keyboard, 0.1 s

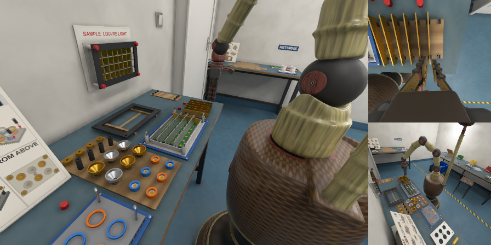R 187 347 908, -1 100 0, 29 0 96, 13. Base. Camera 412, 4 50 86, 100 -7 0

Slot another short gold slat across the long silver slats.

> f6
